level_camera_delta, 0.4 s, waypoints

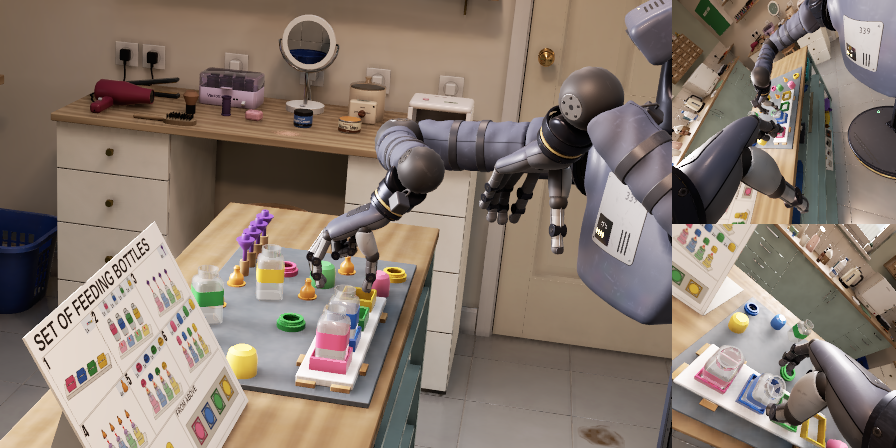R 58 653 1675, -1 100 0, -98 -1 18, 58, tips 15 9 124, 24 82 126, 6 82 126, -10 41 58, -22 41 52. L 285 442 1361, 0 100 0, 36 0 -93, 96, tips 15 12 123, 21 -106 124, 4 -106 125, -13 -107 122, -28 -104 102. Camera 784, 2 32 95, 100 -7 0

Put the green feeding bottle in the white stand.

R431485526501481499504t500499500i500503500m500503500r500500506l501498507 L500500500
